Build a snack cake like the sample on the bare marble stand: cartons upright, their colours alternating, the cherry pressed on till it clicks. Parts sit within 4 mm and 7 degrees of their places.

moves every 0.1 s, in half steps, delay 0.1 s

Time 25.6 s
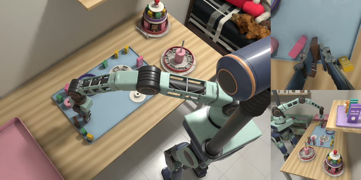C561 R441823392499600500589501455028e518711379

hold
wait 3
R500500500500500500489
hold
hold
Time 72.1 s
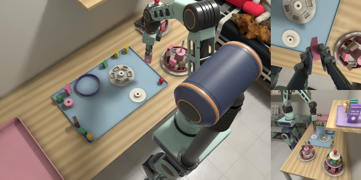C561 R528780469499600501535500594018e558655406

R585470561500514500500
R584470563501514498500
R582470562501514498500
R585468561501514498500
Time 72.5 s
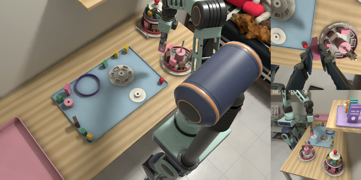C561 R547773482499600501545500590018e564656409

R585470561500514500500
R584474563500514500500e533520531
R585486561501514498500
R585496561501512498500
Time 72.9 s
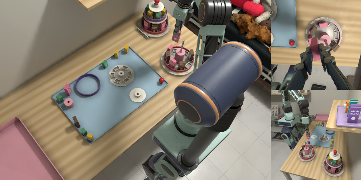C561 R566768496499600501554500584018e571661416

R580504558500512500500
R573514554500512500500
R556532542501510498500
R540552530501508498500
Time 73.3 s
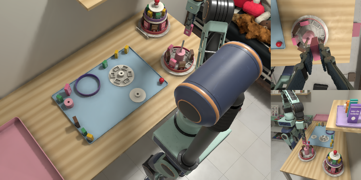C561 R582771507499600500561501579018e577669425

R522576518
R509594508
R502604501503500499500
R500608500
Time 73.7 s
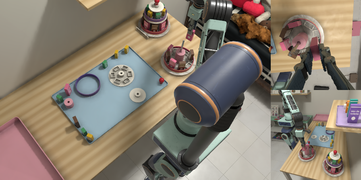C561 R585790509499600500562500578018e579677433

R500602500
R500596500
R500572500
R499548497
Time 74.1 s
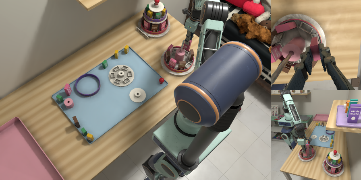C561 R585811509499600500562500578018e579687440

R500522500
hold
hold
hold
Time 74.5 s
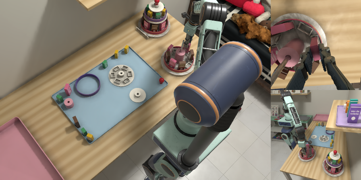C561 R585814509499600501562500578018e580688441

hold
hold
R500504500
R500508500
R500514500
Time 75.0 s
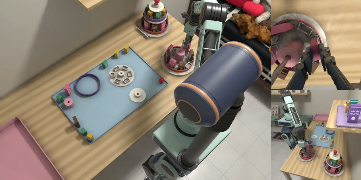C561 R585814509499600501562500578018e580689441

R500516500
R500516500
R500516500
R500514500
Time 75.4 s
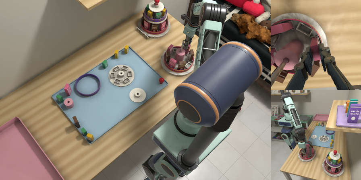C561 R585818509499600501562500578018e580691442

R500508500
R500504500
hold
hold
R500500500498500499509
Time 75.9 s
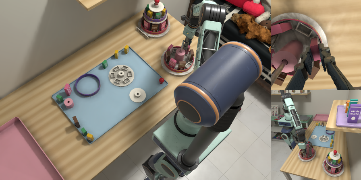C561 R585819509499600501562500578018e580692442

hold
hold
hold
hold
hold
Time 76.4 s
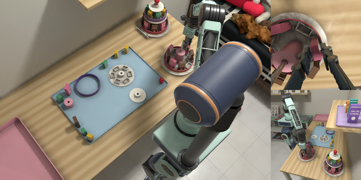C561 R585819509500600500562500578027e579692443

R498482499
R500458500
R499426502
R500406500
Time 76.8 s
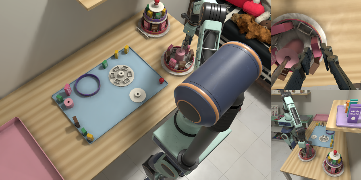C561 R585811509500600500562500578027e579687440

R500394500
R498398496
R489412491500502500500
R476428481
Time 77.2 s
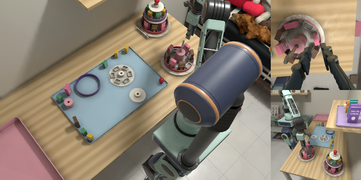C561 R584788509500600501563499578027e577675431

R459454467499502502500
R445472456497504501500
R431490444498506499500
R417500436500506500505
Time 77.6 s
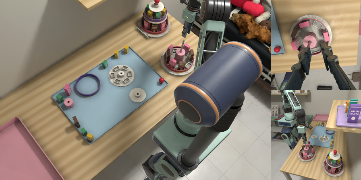C561 R572781499500600501565500576027e572667423

R413504431500506500500
R416506430497506501500
R417512431497506501500
R415514432499506502500
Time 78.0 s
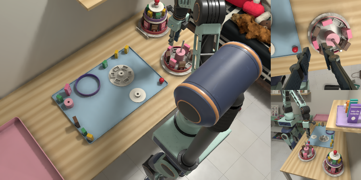C561 R553783484500600501569500573032e564660414

R415514432500506500500
R413516431498506499500
R415516432497506501500
R418514434499506502500
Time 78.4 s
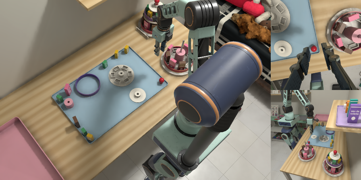C561 R534787469500600500572500570032e556657408

R415514432499506502500
R411516430500506500500
R415516432500506500500
R416514433499506502500
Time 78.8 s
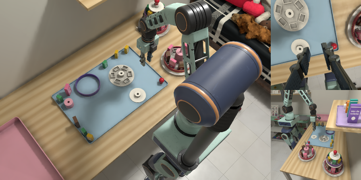C561 R515790454500600501575499566032e547656403

R415514432499506502500
R415516432499506502500
R415516432497506501500
R413516431498506499500
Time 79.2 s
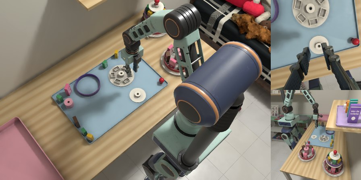C561 R496793439500600500578500562032e538657399

R415514432500506500500
R416514430499506502500
R416514433499506502500
R414516434499506502500
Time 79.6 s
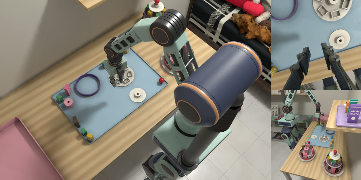C561 R477796424500600500581500559032e527660395

R414516434
R415516432499506502500
R413514431502506501500e449526477
R413514431502506501500e450530475
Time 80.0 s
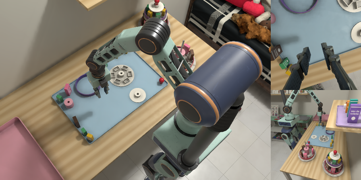C561 R458800409500600500583500555032e515666390

R415516432499506502500e449532473
R415516432499506502500
R415516432499506502500
R419518437499506502500
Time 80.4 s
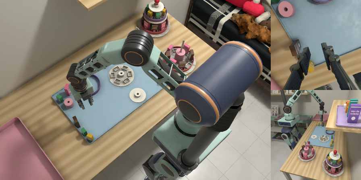C561 R440803394500600500586500551032e503674383

R433528447
R451540460501502503500
R472544477501502503500
R487538490
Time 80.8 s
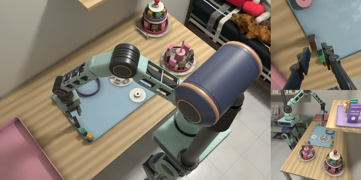C561 R429811385500600500587500549032e494683378

R496522500
R500508500
hold
R500500500
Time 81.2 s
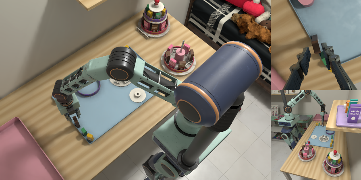C561 R428814385499600500587501549032e493685378

hold
R500508500500502500500
R503520499
R501534498
R500540500
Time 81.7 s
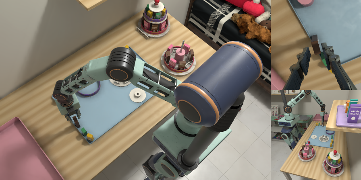C561 R428817385499600500588501548032e492687378

R499530502
R500518500
hold
R500502500
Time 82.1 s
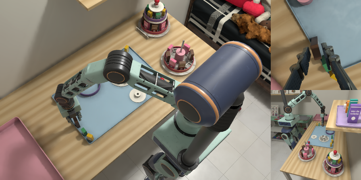C561 R428823385499600500588501548032e490690378

hold
R500500500500500500485
R500500500
hold
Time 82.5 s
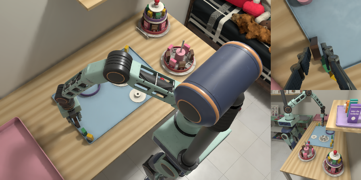C561 R428823385499600500588501548019e490690378

hold
hold
hold
R502480504500502500500
R508460509500504500500
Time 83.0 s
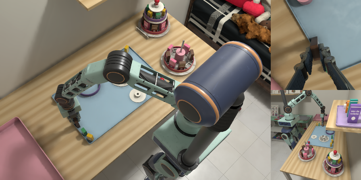C561 R428822385499600500588501548018e491689378

R520452525500510500500
R532458540498516499500
R546468559498522499500
R561480575500526500500
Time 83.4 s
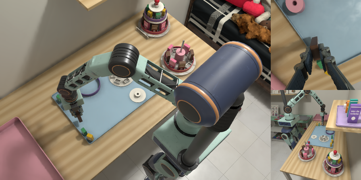C561 R435812394499600500593501537018e497681382

R568486581500530500500
R570486582501532498500
R572488583501532498500
R573488582500532500500
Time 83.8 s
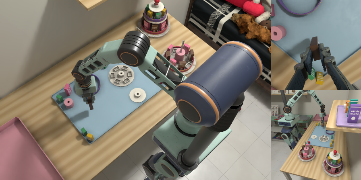C561 R450809411499600500599501515018e505674389

R574488583500534500500
R575488581499532497500
R575488581499532497500
R575488578500532500500
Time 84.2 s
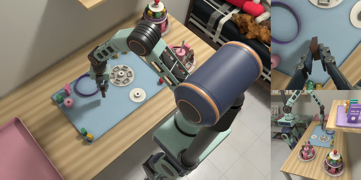C561 R467807429499600500599501490018e513670396

R578488578500532500500
R578488578501532498500
R580488577501532498500
R580488574501532498500
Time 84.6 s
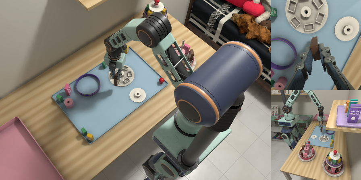C561 R484804446499600500594501466018e521667402

R581486575500532500500e539496532
R580486574500532500500e539498532
R584488574501532498500e533500531
R582488571501532498500
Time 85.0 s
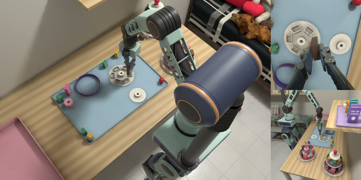C561 R502801463499600500583500444018e529667409

R584488570500532500500
R583488569500532500500
R586488571501532498500
R587488569501532498500
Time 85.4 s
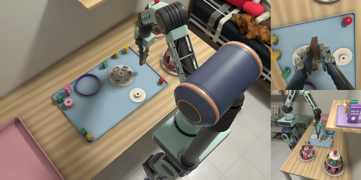C561 R521799478500600500567500426018e536668416

R586488566501532498500
R587488565500532500500
R588488563500532500500
R588490563503532499500
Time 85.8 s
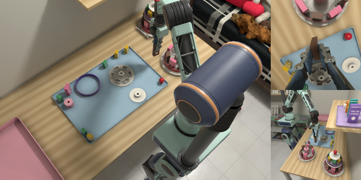C561 R540796492499600499547500412018e543671424

R590490564503532499500
R590490564500532500500
R588494560500530500500
R578504552501526498500
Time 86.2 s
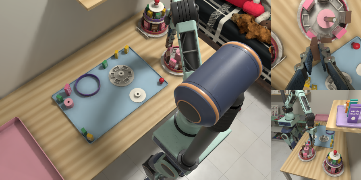C561 R560794506499600500524500403018e550678432

R563522539501522498500
R549544531503518499500
R528564519503510499500
R512574507
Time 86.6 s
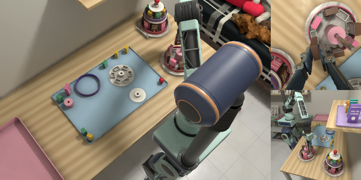C561 R571803513500600500511500401018e554687439

R502566501
R500546500
R500522500
R500506500
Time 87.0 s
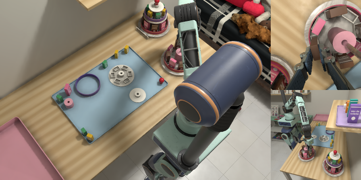C561 R572813513500600500511500401018e555693443

R500500500
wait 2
R499504502
R497510501502502501500
R498514499
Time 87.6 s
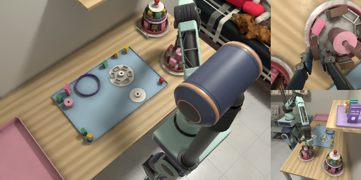C561 R571814513500600501511501401018e555693443

R501516498
R500516500
R499516502
R499514502
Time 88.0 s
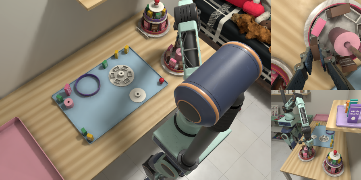C561 R571818513500600501510501401018e555695444

R500510500
hold
hold
hold
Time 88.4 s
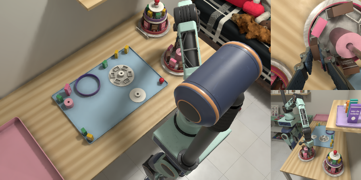C561 R571819513500600501510501401018e555696444

R500500500500500500509
hold
hold
hold
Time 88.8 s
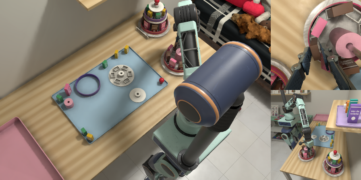C561 R571819513500600501510501401027e555696444

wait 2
R500480500
R498458499
R495438497500498500500
R488430493500496500500
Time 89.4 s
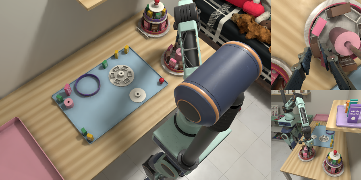C561 R571813513500600501511501401027e554691442

R471438486500492500500
R453454477500490500500
R433476468498486499500
R419492460498480499505
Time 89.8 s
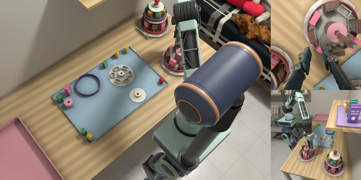C561 R563801509500600502517502401027e549682435

R406500455499478502500
R404502454499478502500
R405502452498478499500
R404502451498478499500
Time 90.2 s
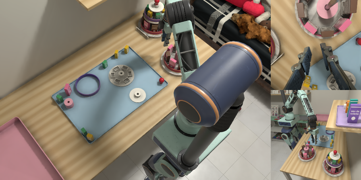C561 R543801499499600501533502406027e540677428

R403502453500478500500
R403502453500478500500
R404502454499478502500
R404502454499478502500
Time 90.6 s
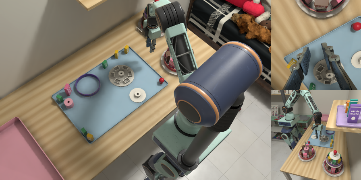C561 R521802489500600501549501413032e532674421

R404502454498478499500
R401502452498476499500
R401504452500476500500
R401504452499478502500
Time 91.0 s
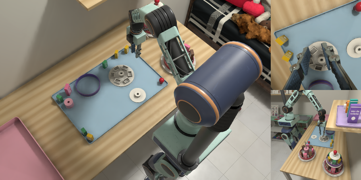C561 R500802478500600501563501422032e523675415

R401502452499478502500
R404502454500478500500
R407502453500478500500
R403502453500478500500
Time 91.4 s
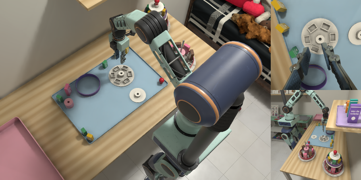C561 R479803468500600500575501434032e514677409

R401502452500476500500
R403504453500476500500
R403502453499478502500
R404502454499478502500
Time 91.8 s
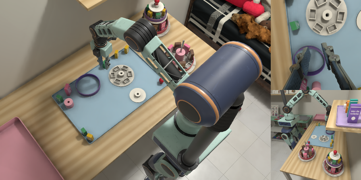C561 R457803457500600500586500449032e505683405

R404502454501478503500
R404502454502478501500
R401502452500478500500
R403504453500478500500
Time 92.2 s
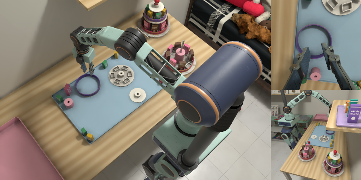C561 R436803447500600500593500464032e496692401

R406506455499478502500
R416508458499480502500
R430524466499484502500
R447540476501488503500
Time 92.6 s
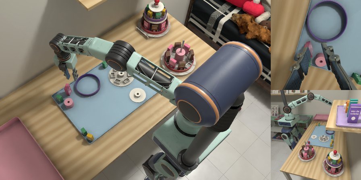C561 R416805437500600500598500479032e488708398

R469544486501492503500
R485536494
R494520499
R498506499
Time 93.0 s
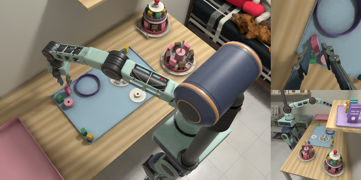C561 R410814434500600500599500483032e486717398

R500500500500500500500
hold
hold
R502510501500502500500
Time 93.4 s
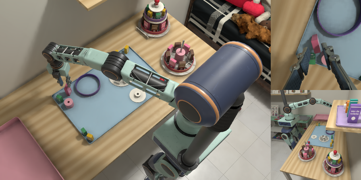C561 R410814434500600500599500483032e486717398

R502520501500504500500
R500534500
R499540502
R500532500
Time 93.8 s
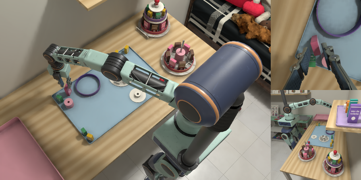C561 R410819434500600500598500482032e485721398

R500518500
R500508500
hold
hold
